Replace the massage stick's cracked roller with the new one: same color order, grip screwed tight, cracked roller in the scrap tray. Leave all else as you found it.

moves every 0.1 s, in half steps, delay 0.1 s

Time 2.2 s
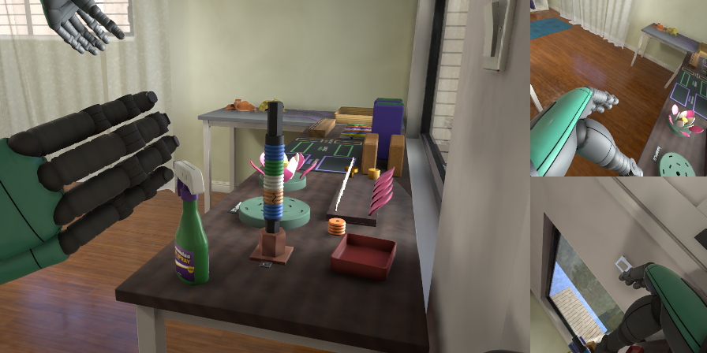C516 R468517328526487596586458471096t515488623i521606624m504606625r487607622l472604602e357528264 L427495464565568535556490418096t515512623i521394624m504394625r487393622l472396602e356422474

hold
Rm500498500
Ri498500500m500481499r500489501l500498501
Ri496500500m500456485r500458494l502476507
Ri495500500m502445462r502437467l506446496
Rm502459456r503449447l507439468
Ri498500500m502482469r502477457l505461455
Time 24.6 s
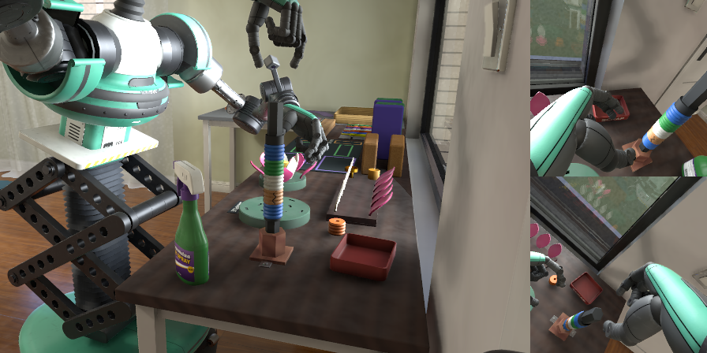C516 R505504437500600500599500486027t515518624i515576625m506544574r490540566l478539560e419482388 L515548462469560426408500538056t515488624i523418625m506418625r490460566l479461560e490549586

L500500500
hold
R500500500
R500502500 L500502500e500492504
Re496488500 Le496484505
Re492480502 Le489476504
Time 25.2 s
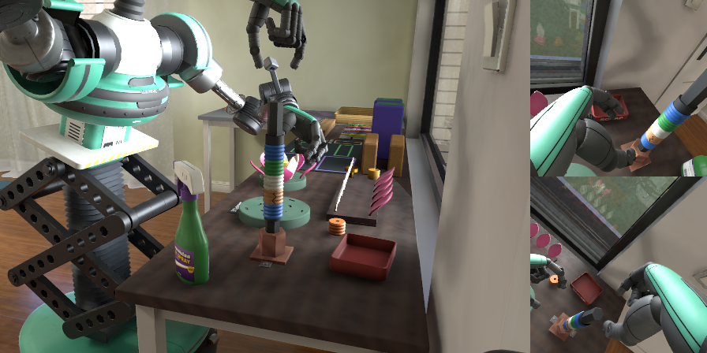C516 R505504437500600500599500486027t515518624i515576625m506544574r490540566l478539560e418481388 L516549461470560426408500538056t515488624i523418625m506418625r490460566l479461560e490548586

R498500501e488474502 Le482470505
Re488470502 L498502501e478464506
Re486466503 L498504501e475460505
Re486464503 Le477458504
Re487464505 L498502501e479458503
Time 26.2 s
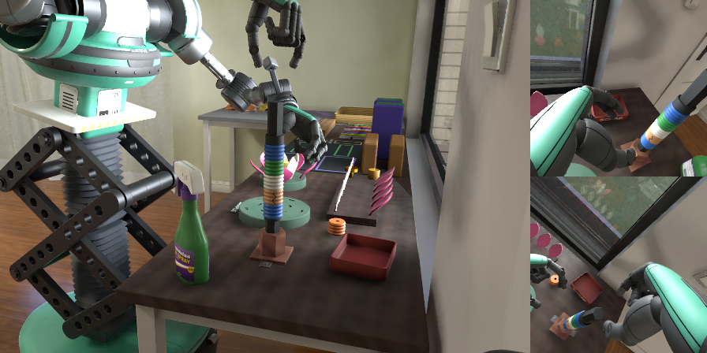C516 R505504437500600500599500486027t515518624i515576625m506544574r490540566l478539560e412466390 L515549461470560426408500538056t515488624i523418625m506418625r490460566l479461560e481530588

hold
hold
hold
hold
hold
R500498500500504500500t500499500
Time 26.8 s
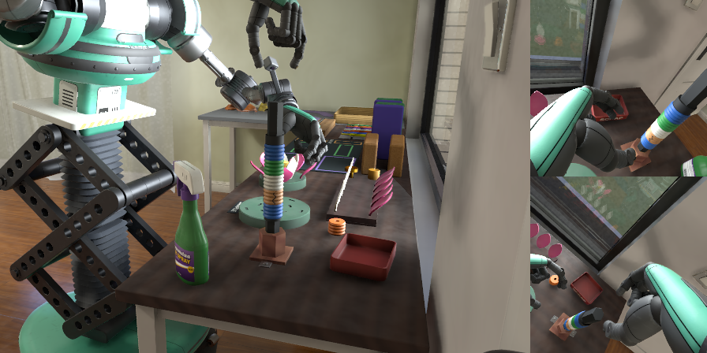C516 R505504437500600500599500486027t515518624i515576625m506544574r490540566l478539560e412466390 L515549461470560426408500538056t515488624i523418625m506418625r490460566l479461560e481530587

R500500500500508500500
R500502500500516500500
R498504501500524500500
R498506501500532500500
R499508503499536498500
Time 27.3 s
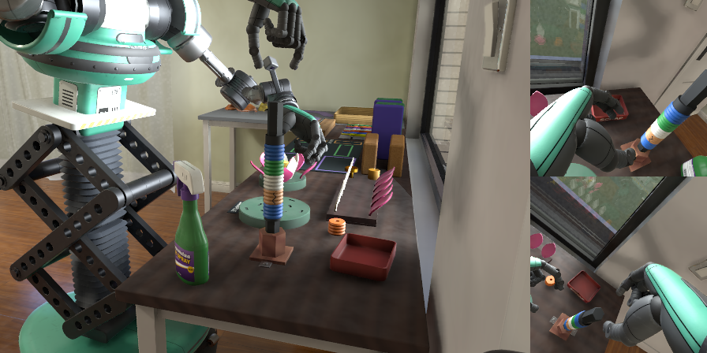C516 R505505437500600500596500473028t515517624i515576625m506544574r490540566l478539560e415465391 L515549461470560426408500538056t515488624i523418625m506418625r490460566l479461560e481530587

R499508503499538498500
R499508503500540500500e526484513
R500508500500540500500
R500508500500538500500
R498508501500538500500 L498500501
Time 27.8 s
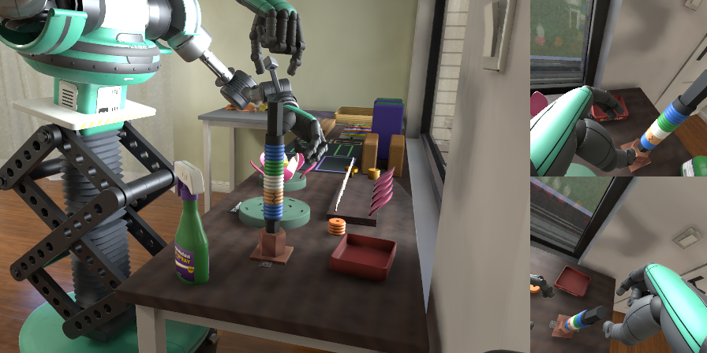C516 R505507437500600500581500442028t515517624i515576625m506544574r490540566l478539560e422462394 L515548461470560426407500538056t515488624i523418625m506418625r490460566l479461560e481529587

R498508501500538500500
R498508501500538500500
R500510500500540500500
R500510500500540500500
R499510503500538500500e531494522
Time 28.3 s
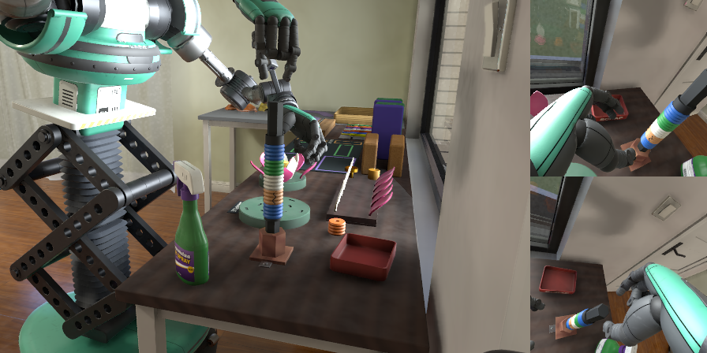C516 R505510437500600500557500418028t515517624i515576625m506544574r490540566l478539560e430462399 L515549462470560426407500538056t515488624i523418625m506418625r490460566l479461560e481530588

R499508503500538500500e529492523
R498508501500538500500e528488525
R498508501500538500500e524478526
R498510501500538500500e523472528
R498510501501538502500e522474531 Le500502500
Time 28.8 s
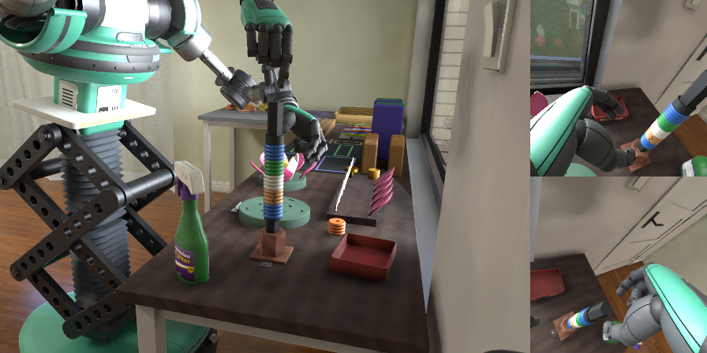C516 R505512437501600500525500403028t515517624i515576625m506544574r490540566l478539560e436458405 L515548462470560426408500538056t515488624i523418625m506418625r490460566l479461560e481529588

R500508500501538502500e521478529
R500510500500538500500e522480531
R500508500500538500500e521478532
R498506501500534500500e515474530
R498510501500528500500e512480525
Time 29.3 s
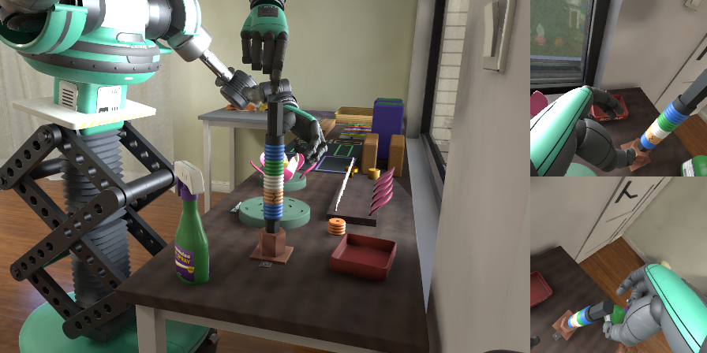C516 R505515437500600500491500400028t515517624i515576625m506544574r490540566l478539560e441452412 L515549462470560426408500538056t515488624i523418625m506418625r490460566l479461560e481530588

R498518501500520500500e510484522
R498528501500512500500e509486520
R498532501500506500500e510492517
R500526500500502500500e505496509
R500514500e503498505
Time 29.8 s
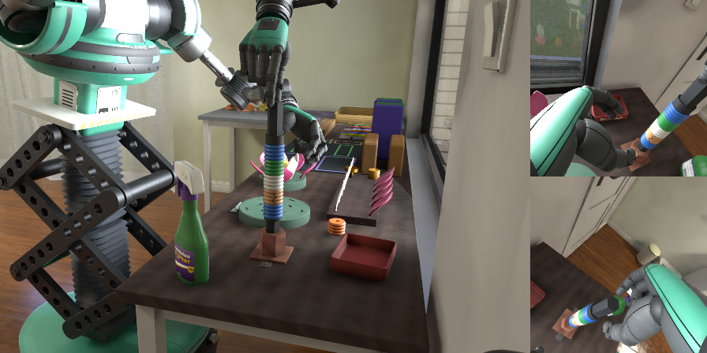C516 R504520437500600500478500403028t515517624i515576625m506544574r490540566l478539560e443449417 L515549462470560426408500538056t515488624i523418625m506418625r490460566l479461560e481530588

hold
hold
hold
R501508495500508500500t500503500i500498500
R502516492500514500500t500509500i500492500
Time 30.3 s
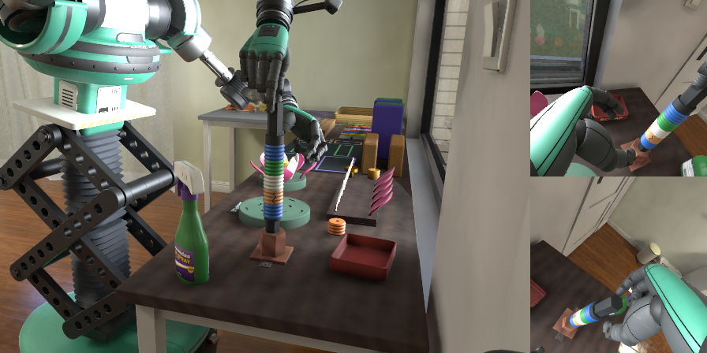C516 R505522437500600500476500403027t515517624i515576625m506544574r490540566l478539560e444450417 L515548462470560426408500538056t515488624i523418625m506418625r490460566l479461560e481529588

R503514494500512500500t500512500i500489500
R501504497500504500500t500511500i500489500
Rt500507500i500492500
Rt501510497i501490497m500500499r500500499l501500499
R500498500t503525490i504475490m500500497r500500497l501500497
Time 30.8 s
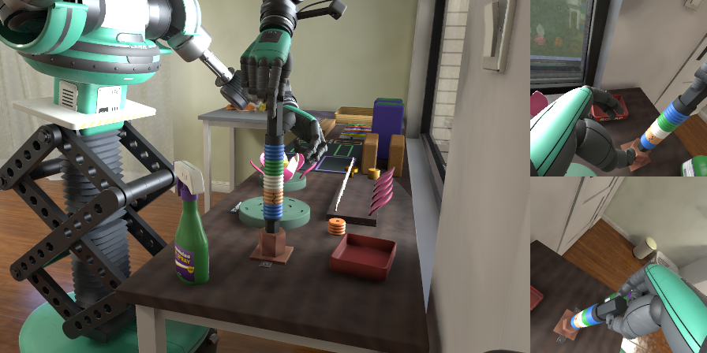C516 R505524436500600500471500404010t515529624i515564625m506543574r490540566l479539559e445451417 L515548462470560426408500538056t515488624i523418625m506418625r490460566l479461560e481529588

R500498500500498500500t505539480i508463479
R500498500500490500500t505540479i508462478m500500497r500500497l501500497
R500496500500480500500t505541479i508460477m500500497r500500497l501500497
R500496500500466500500m500500497
R501496502500452500500t505540479i508460477m500500497r500500497l500500498
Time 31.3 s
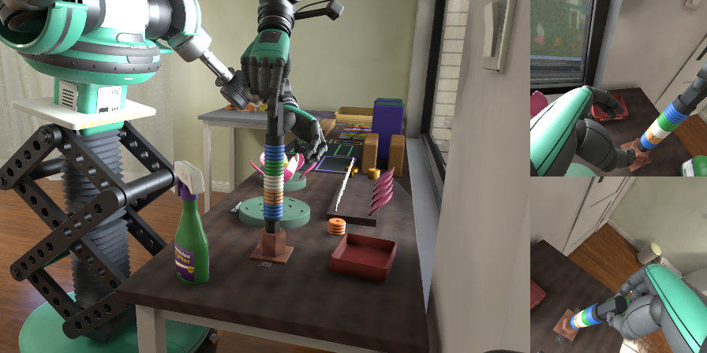C516 R505524436500600500484500401007t517532624i516563625m506544569r490540561l479539555e443450416 L515548462470560426408500538056t515488624i523418625m506418625r490460566l479461560e481529588

R501496502500434500500m500500497r500501497l500500498e463482471
R500496500500418500500
R500496500500402500500t499539479m500500497r500501498l500501498
R500496500500390500500e420498437
R500496500500384500500
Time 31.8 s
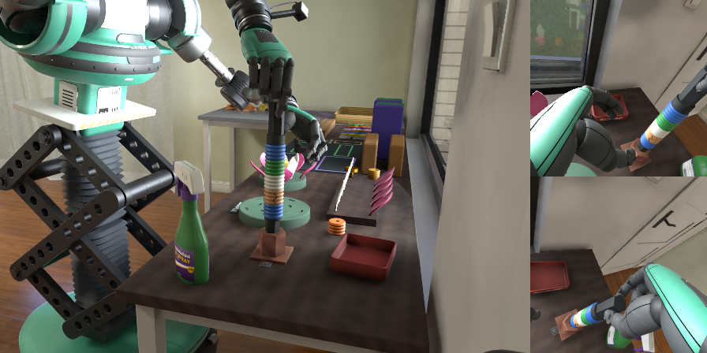C516 R505524436499600500556500417007t518532624i515563625m507544565r490541557l479540552e430448404 L515548461470560426408500538056t515488624i523418625m506418625r490460566l479461560e481530588

R498496501500384500500m500501498r500501499l500501499
R498496501500388500500e414534443
R497498499500392500500
R497498499501400502500t502539479i508459476r499501499l500501500e445530469
R499498498503408501500
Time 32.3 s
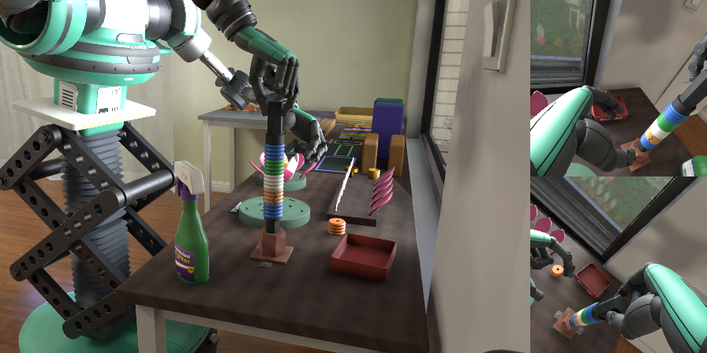C516 R505524436499600499600501500007t516532624i515564625m507545563r490542556l478541551e411456392 L515548461470560426407500538056t515488624i523418625m506418625r490460566l479461560e481530588

R500498500503414501500
R500498500503416501500
R499498498501416502500
R499500498501412502500
R498500501501402502500
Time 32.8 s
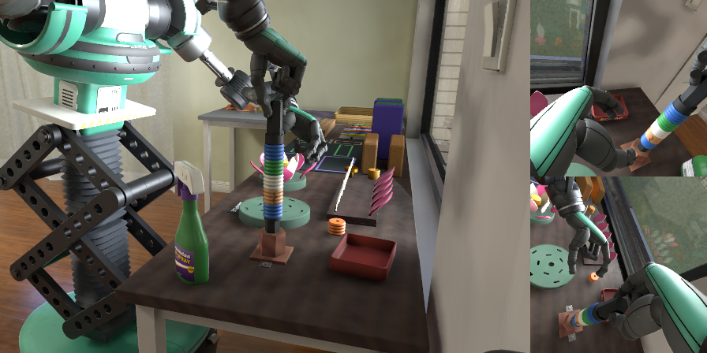C516 R505524436500600500573500568007t512532623i516564625m507545563r490542556l478542551e411465390 L515549462470560426407500538056t515488624i523418625m506418625r490460566l479461560e481529588

R498500501501392502500t508539479r500501500
R498500501501386502500e585526532
R500500500500382500500
R500500500500382500500e597508557
R498500501498382501500
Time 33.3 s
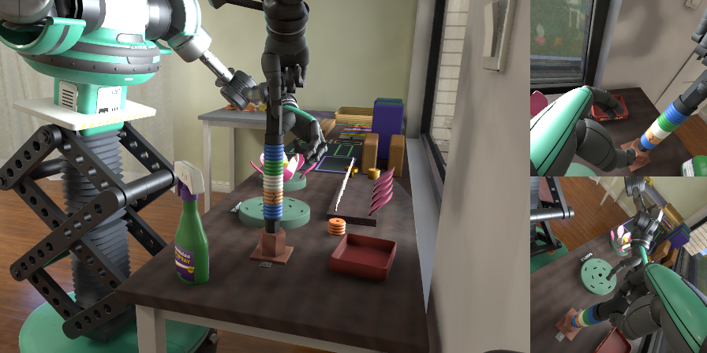C516 R505523436500600501483499599007t511532623i516564625m507545563r490543556l478542551e432472398 L515549461470560426407500538056t515488624i523418625m506418625r490460566l479461560e481530588

R498500501498382501500t510539479
R498500501498386501500e577500574
R500500500498404501500
R497500499497428502500
R497500499497460502500
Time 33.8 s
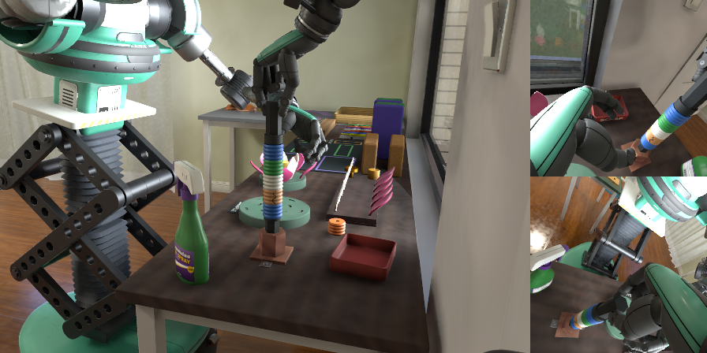C516 R505523436500600501413499549007t513532623i516564625m507545563r490543556l478542551e448472413 L515549462470560426408500538056t515488624i523418625m506418625r490460566l479461560e481529588

hold
hold
hold
R499500498499502498500t506529487i505470486
Rt502509497i501490497
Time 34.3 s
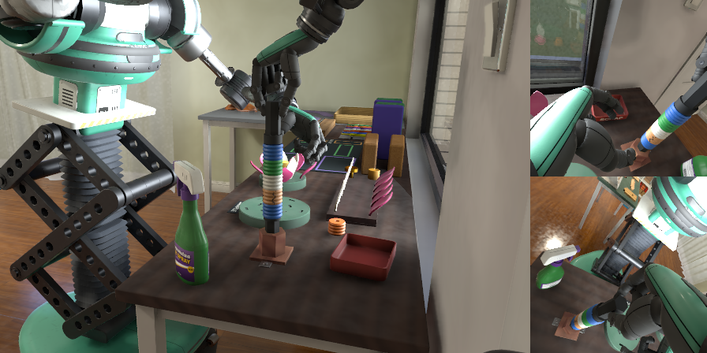C516 R505523436500600500410500544007t513532623i516563625m507545563r490543556l478542551e449472414 L515549462470560426408500538056t515488624i523418625m506418625r490460566l479461560e481529588

R499500498500504500500t500499500i500501500
R500500500498506501500i501502500
R500500500500514500500t500499500i501502500
R500500500500528500500t500499500i500502500e490494487
R499500498500548500500t501493500i500506500m500499502r500499502l500499501
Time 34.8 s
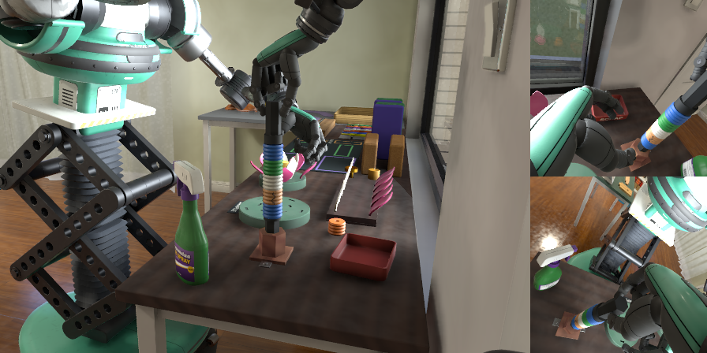C516 R505524436500600500416500554012t513529624i516567625m507545563r490543556l478542551e448472413 L515549462470560426408500538056t515488624i523418625m506418625r490460566l479461560e481529588

R497498499499566498500t501492500i499507500m500499506r500497503l501498503
R497498499499586498500t501494500i499504500m500498507r500498506l501498506
R500498500499600498500t501499500i499500500m500499507r500499505l500500504e432496438
R500500500501608497500t501501501m500500505r500499504l500500502
R498498501501610497500m500501504r500499503l500500502e409488437
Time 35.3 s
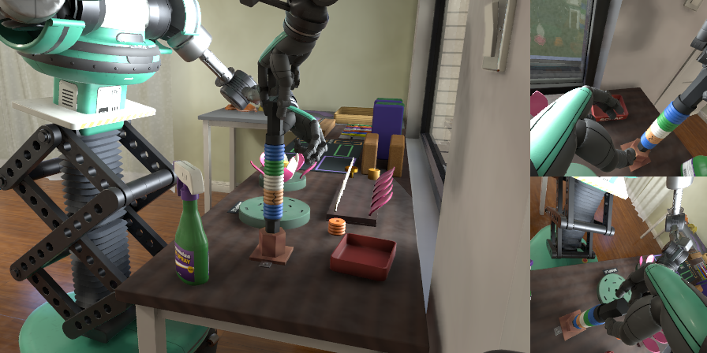C516 R505524436500600499476501597020t514522624i515572625m507543572r490540563l478540556e434472400 L515548461470560426408500538056t515488624i523418625m506418625r490460566l479461560e481529588

R498498501501610497500r500500502
R500496500501608497500r500500502e411482457
R500498500501608497500r500501502l501500501
R499498503501608497500e428464479
R499496503501600497500
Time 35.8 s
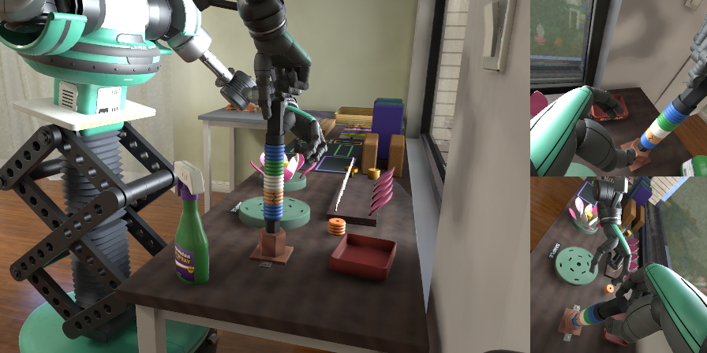C516 R505524436499600500566501575020t515523625i515572625m507544574r490540566l479540559e413467390 L515549461470560426408500538056t515488624i523418625m506418625r490460566l479461560e481530588

R501496502501590497500l500499501
R501498502499584498500
R501498502499584498500e496476505
R501496502499586498500e513506502
R502498499501594497500e530518504
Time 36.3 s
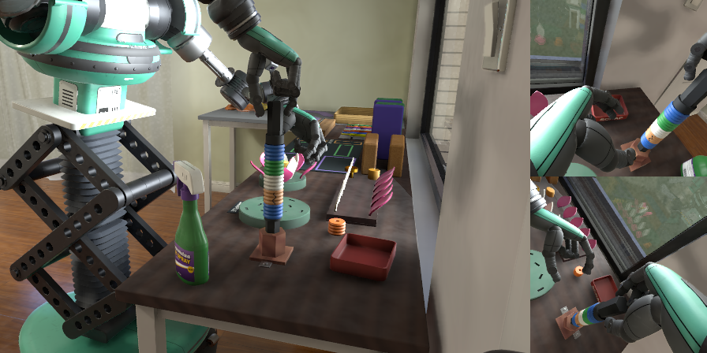C516 R505523436500600500600500509020t515523625i515572625m507544574r490541566l478539560e409460390 L515548462470560426408500538056t515488624i523418625m506418625r490460566l479461560e481529588

R502498499501604497500
R504496500501610497500
R503498501500610500500e587472547 L501500502
R503500501500610500500
R500500500498610501500e590476564
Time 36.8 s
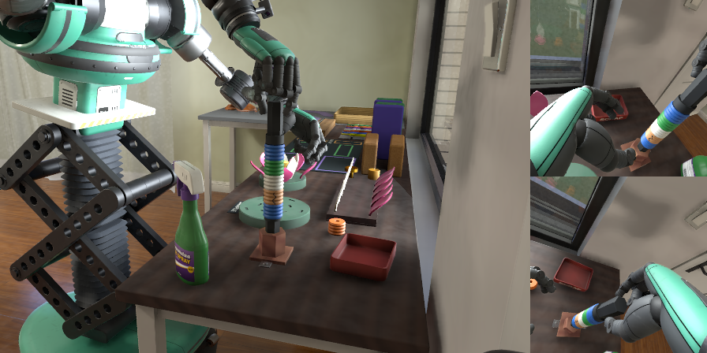C516 R505523436501600501567500426020t515523625i515572625m507544574r490541566l478539560e426458398 L515548462470560426408500538056t515488624i523418625m506418625r490460566l479461560e481529588

R498502501499610503500e584484567
R500500500499610503500
R498500501499610503500e568494570
R496502500499610503500e558474577
R497500499499610503500e548472576
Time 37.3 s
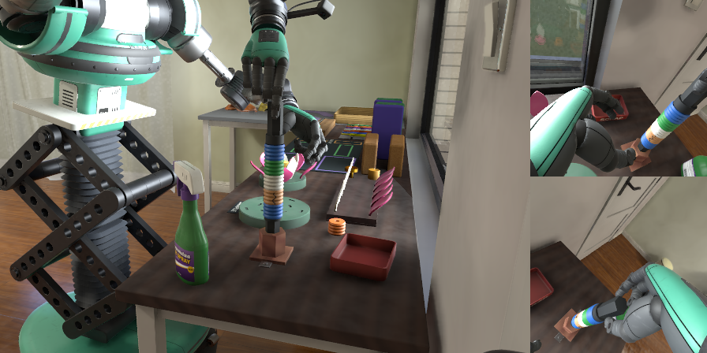C516 R505524436500600500477500403020t515523625i515572625m507544574r490541566l478539560e444454415 L515549462470560426407500538056t515488624i523418625m506418625r490460566l479461560e481530588

R498498501500608500500e539486563
R498502501500594500500
R500500500500572500500
R499498498501544502500e509512508
hold
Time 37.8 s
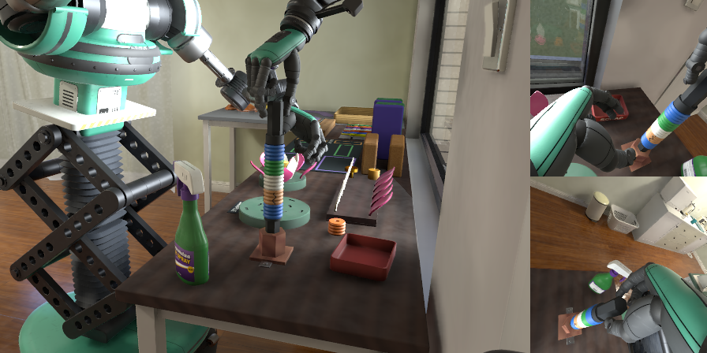C516 R505524436500600500418500443020t515523625i515572625m507544574r490541566l478539560e451455424 L515549462470560426407500538056t515488624i523418625m506418625r490460566l479461560e481530588

R498498501
hold
Rt500503500
R500500500500496500500t500506500i500494501
R500500500500492500500i500490501
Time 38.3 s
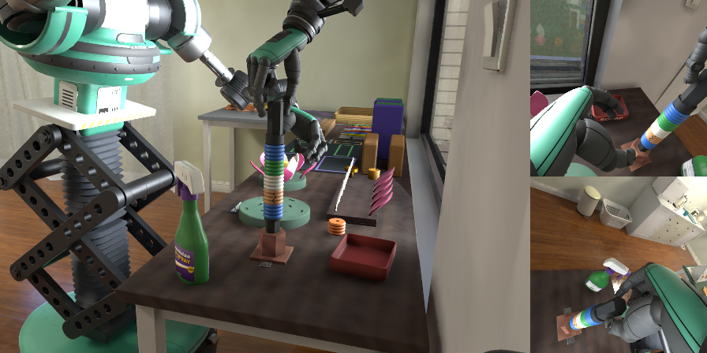C516 R505524436500600500417500444017t515526625i515571625m507544574r490541566l478539560e451455424 L515549462470560426408500538056t515488624i523418625m506418625r490460566l479461560e481530588

R500498500500492500500t500506500i500493500
R500498500500494500500t500502499
R498500501500486500500t501512496i502488496m500500499r500500499l501500499
R500500500500472500500t502524491i504475490m500500497r500500497l501500497
R500498500500452500500t504535484i507465483
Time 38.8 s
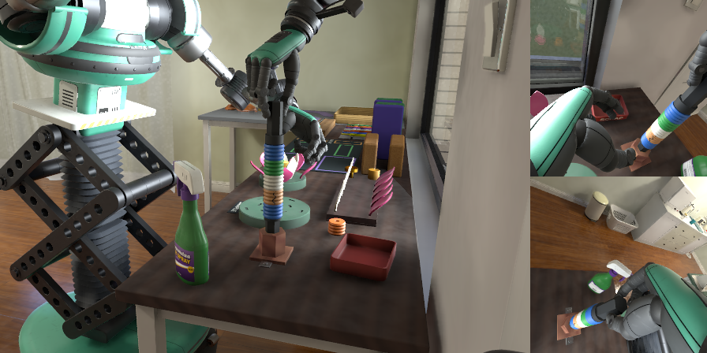C516 R505524436499600500425500433009t515530624i515563625m507544573r490540565l479539558e450454424 L515549462470560426408500538056t515488624i523418625m506418625r490460566l479461560e481530588

R500496500502434499500t505541479i509460477m500500497r500500497l501500497e478472485
R498496501502412499500t505541479i509460477m500500497r500500497l501501497
R500496500499394498500t505540480m500500497
R501496502499386498500t504537482i508463480m500500497r500500497l500500498e446466457
R501494502500384500500t504533485i507466483m500500497r500500497l500500498
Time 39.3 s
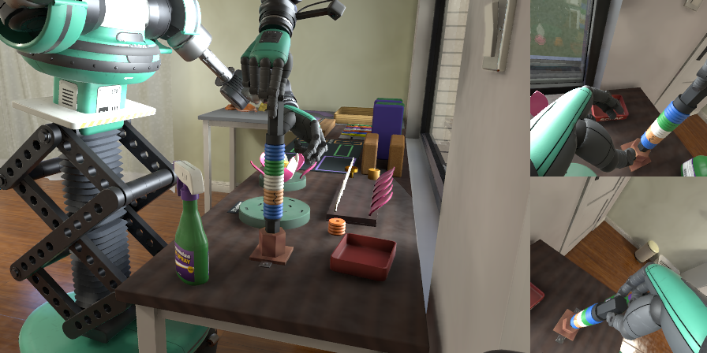C516 R505524436500600500495500400008t515531624i515563625m507544568r490540561l479540554e441446416 L515549462470560426408500538056t515488624i523418625m506418625r490460566l479461560e481529588

R498494501500384500500t503530487i506470486m500500497l500500498
R498494501500384500500t502526490i505473489m500500497r500501497l500501498e417496432
R498494501500384500500t501524491i504475490m500500497
R498494501500384500500t501522492i504477491l500501499e412538426
R500496500500388500500t501521493i504478492m500501498r500501499l500501499
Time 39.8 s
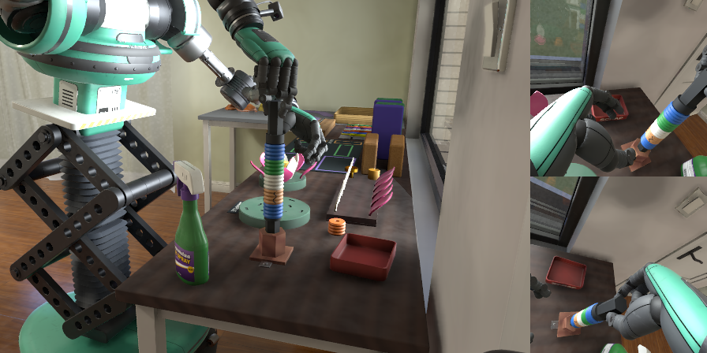C516 R505524436499600500583500445008t515530624i515563625m507544564r490541557l479540552e421448399 L515548462470560426408500538056t515488624i523418625m506418625r490460566l479461560e481529588

R499496498500392500500i504479492
R499496498501400502500t501522492i504478491r499501499
R499496498503408501500
R501496497503414501500t502526490i504474489r499501499l500501500
R501496497503416501500t502529488i505471487e496560481
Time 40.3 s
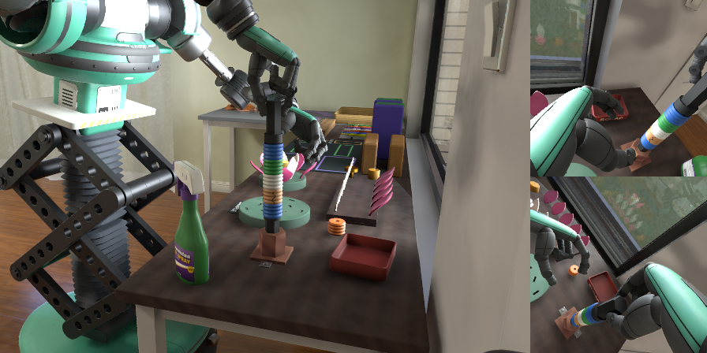C516 R505524436500600499596500528009t515530624i517563625m507545563r490542556l478542551e409458391 L515549462470560426407500538056t515488624i523418625m506418625r490460566l479461560e481529588

R502498499501416502500t503530488e510576485
R499498498501412502500t506534485i502467483
R499498498501402502500
R498498501501392502500t506530487i503471486
R498498501500384500500t505529488i504473488e583520533
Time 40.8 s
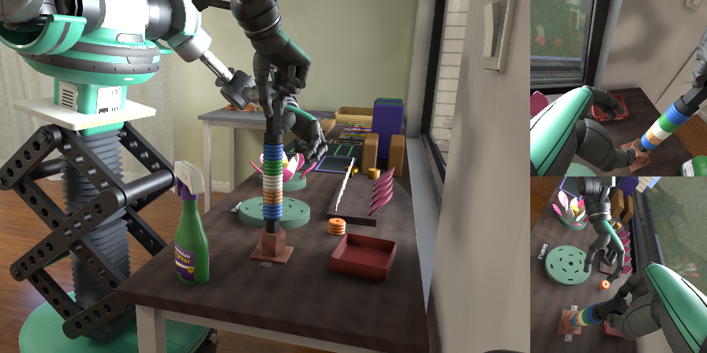C516 R505523436499600500545500589009t514530624i516563625m507545563r489543556l478542551e418472391 L515548462470560426407500538056t515488624i523418625m506418625r490460566l479461560e481530588

R498498501500382500500t504527490i504475490
R498498501501382502500t504525491
R498500501501382502500i501476490e596502567
R500500500498382501500t505523492i501477491
R500498500498386501500
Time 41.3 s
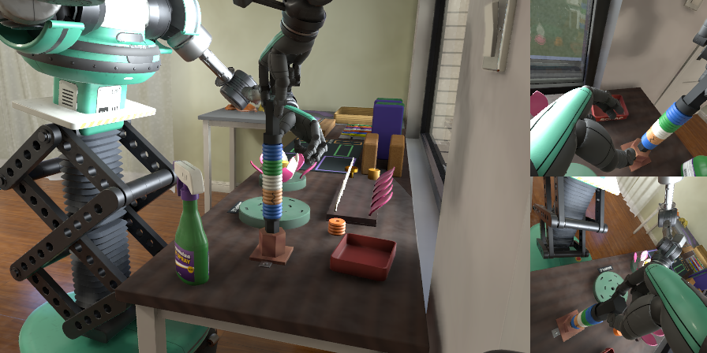C516 R505523436501600501446500584008t514531624i521563626m507545563r489543556l478542551e441474405 L515549462470560426407500538056t515488624i523418625m506418625r490460566l479461560e481529588

R498498501498404501500t506526490i499474488e557494559
R500498500498426501500i505475490e539478547
R499498498497458502500t503525491i504476491
Ri500475490
R499498498497498499500i499474489
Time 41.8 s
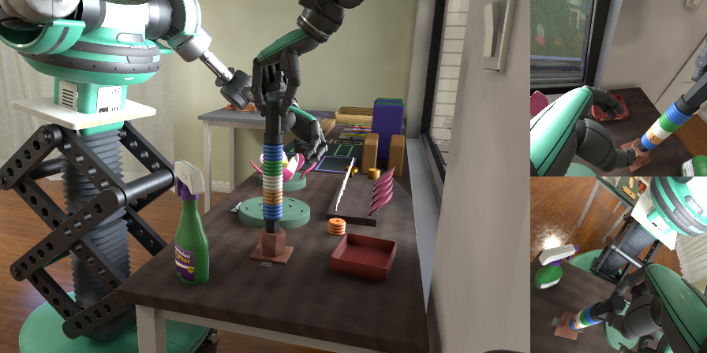C516 R505523437499600501410499544009t516531624i515563625m507545562r489543556l478542551e449472415 L515549462470560426408500538056t515488624i523418625m506418625r490460566l479461560e481529588

R499498498t504523492i504476491
Rt504522492i504478492
R500498500500500500500t503517495i503483495
Rt501506499i501494499
R497498499500502500500t499500500i499500500
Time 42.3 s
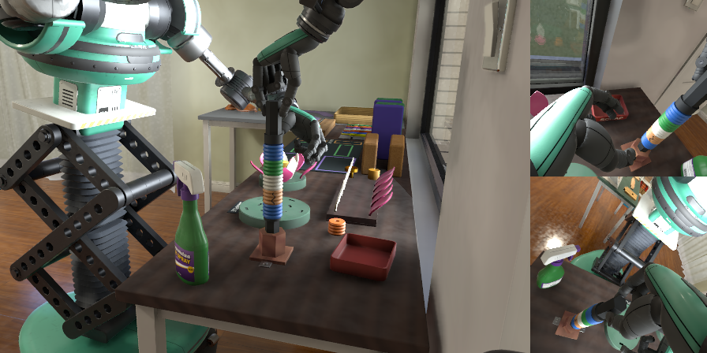C516 R505523436500600500410500544009t517530624i515564626m507545562r489543556l478542551e449472415 L515549462470560426408500538056t515488624i523418625m506418625r490460566l479461560e481529588

R497498499500504500500t500499500i500501500
R500500500500506500500t500499499i500502499
R500500500500514500500t500498499i500502499
R498500501500528500500t500495500i500505500m500500502r500499501l500499501
R498498501500548500500t500494500i500505500m500499506r501497503l500500503e478496473
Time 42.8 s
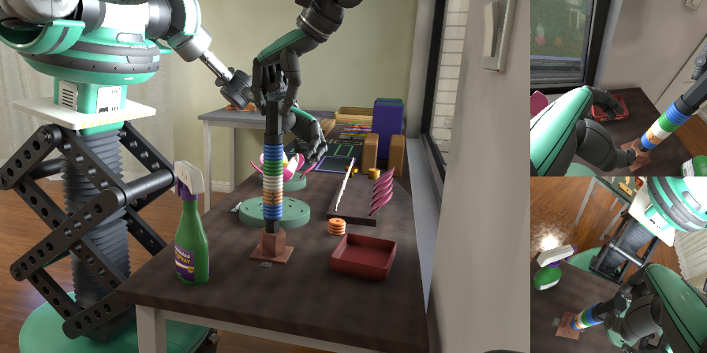C516 R505523436500600500416500554015t516526624i515567625m507545563r489542556l478542551e448472413 L515549462470560426408500538056t515488624i523418625m506418625r490460566l479461560e481529588

R499500498499566498500t499496500r500498506l500499504
R499500498499586498500i500501500m499500506r500499504l501498506
R499498498499600498500t499500500m499500506r500500503e431498436
R498498501501608497500m500500502r500500502l500499502
R498498501501610497500m500500502r500500502l500500502e409490437
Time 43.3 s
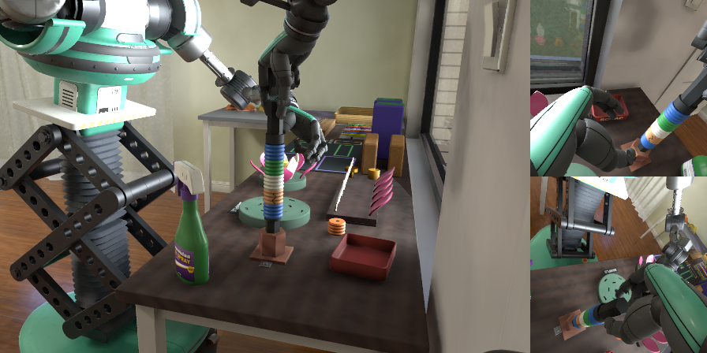C516 R505523436500600499476501597020t515523624i515571626m506544572r490540562l478540557e434472400 L515549462470560426408500538056t515488624i523418625m506418625r490460566l479461560e481530588

R498498501501610497500m500500502r500500502
R500496500501610497500r500500502e412476458
R500498500501610497500r500500502
R501496502501608497500m500500501r500500502l501499501
R499498503501598497500e448454493 Le500502500
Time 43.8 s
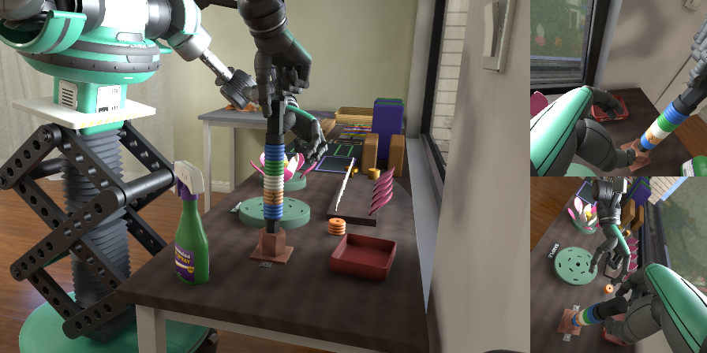C516 R505523436499600500566501575020t515523624i515571626m506544574r490540565l478540559e413466390 L515549462470560426408500538056t515488624i523418625m506418625r490460566l479461560e481529588

R499498503501590497500
R501498502499584498500
R501498502499582498500e497476506
R501496502501582497500e509498504
R502498499501590497500e524504505
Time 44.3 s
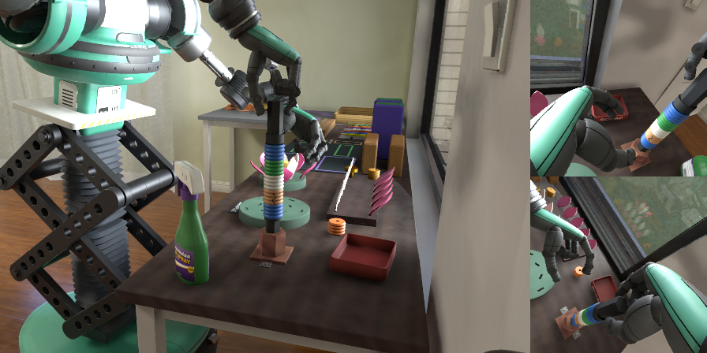C516 R505523436500600500599500510020t515523624i515571626m506544574r490540566l479539560e409458391 L515549462470560426408500538056t515488624i523418625m506418625r490460566l479461560e481530588

R503496498501602497500
R503496501499608498500
R502500503500610500500e582468547
R503500501500610500500
R502500499500610500500e586480561
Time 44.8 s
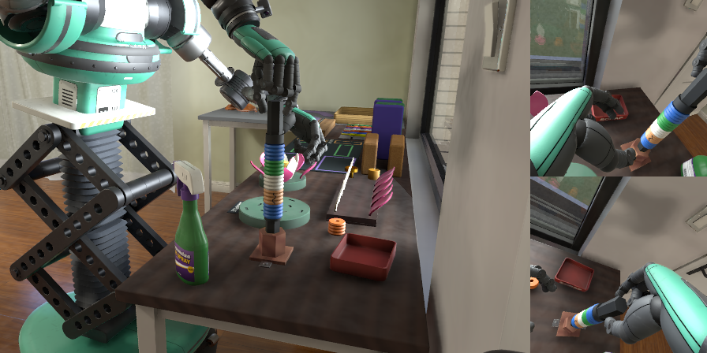C516 R505523436500600501568500427020t515523624i515571626m506544574r490540566l479539560e426453399 L515549462470560426408500538056t515488624i523418625m506418625r490460566l479461560e481529588

R498500501498610501500e585488569
R498500501499610503500e577490571
R498502501499610503500
R498500501501610502500e559504563
R498504501501610502500e553502564
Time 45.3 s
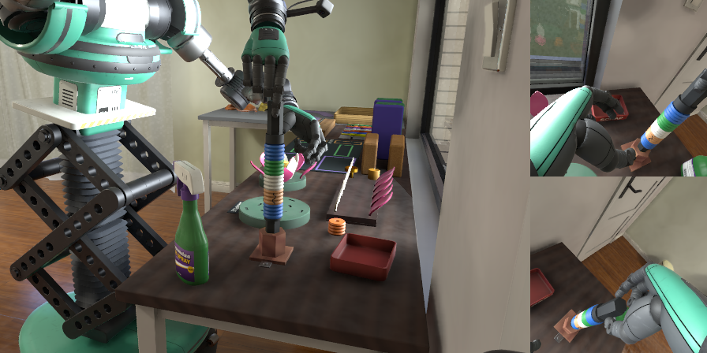C516 R505523436500600500479500402020t515523624i515571626m506544574r490540566l479539560e444453415 L515549462470560426407500538056t515488624i523418625m506418625r490460566l479461560e481530588

R498500501499608503500e543496563
R498498501498596501500e529500546
R498500501500576500500
R499500498500546500500
hold
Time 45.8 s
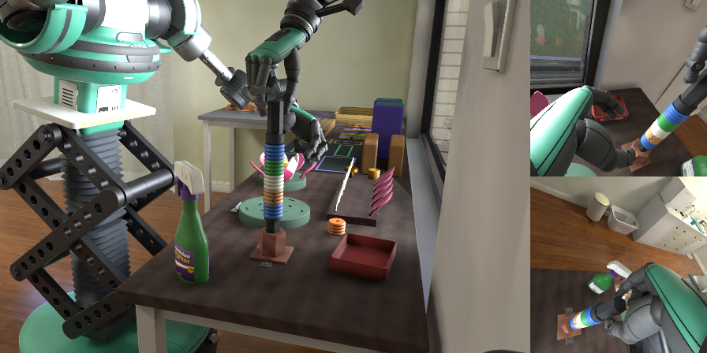C516 R505523436500600500418500443020t515523624i515571626m506544574r490540566l479539560e451454425 L515549462470560426408500538056t515488624i523418625m506418625r490460566l479461560e481529588

R500498500500504500500
hold
Ri500498500
R500500500500502500500t500506500i500494500e500492507
R499502498500506500500t500510501e501486513
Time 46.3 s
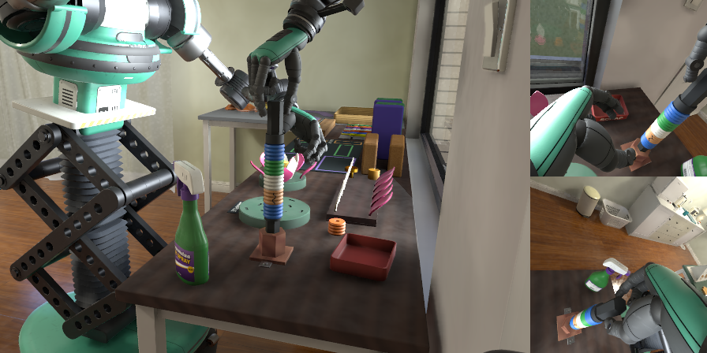C516 R505523436500600500417500445018t515524624i515569626m506544574r490540566l479539560e451454425 L515548462470560426408500538056t515488624i523418625m506418625r490460566l479461560e481529588

R500500500500508500500t500504501i500494500e499484514
R500496500500506500500t500504500i500495500e501486513
R498498501500494500500t501510497i502488497m500500499r500500499l500500499
R498498501500480500500t503527489i504474489m500500497r500500497l500500498
R500498500500458500500t504536483i506467483l501500497
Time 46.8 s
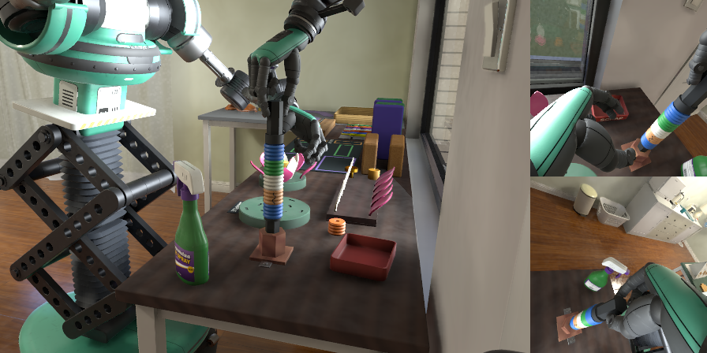C516 R505523436500600500418500443009t515530624i515563625m506544573r490540565l479539559e451451427 L515549462470560426408500538056t515488624i523418625m506418625r490460566l479461560e481530588

R500498500500438500500t504531486i506471486m500500497r500500497
R500496500502418499500t504534485i507468485m500500497r500500497l501501497e474464487
R500496500502402499500t503533486i506468485m500500497r500500497
R501496502500392500500t503531487i506469486m500500497r500500497l500500498
R499496503500390500500t502529488i505472488m500500497r500501497l500500498e447470456
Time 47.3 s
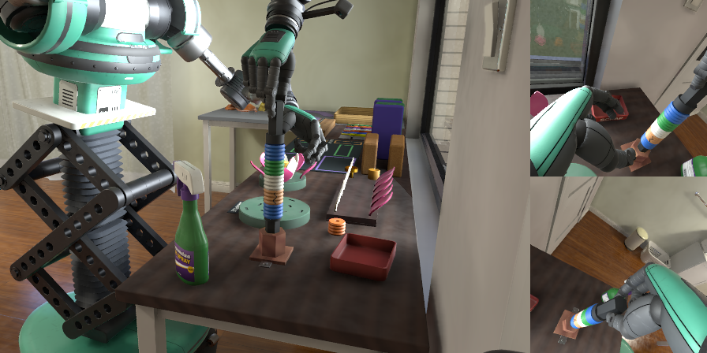C516 R505524436500600500478500402008t515531624i515563625m507544568r490540560l479540555e444443422 L515548462470560426408500538056t515488624i523418625m506418625r490460566l479461560e481529588

R499496503500390500500t502526490i504475490m500500497l500500498e440486440
R498496501500390500500t502524491i504477491m500500497r500501498l500501498
R500496500502392499500t502522492i503478492m500500497r500501498l500501498
R500496500502392499500t501521493i503479493e418536413
R500494500500390500500t502521493m500501498r500501499l500501499
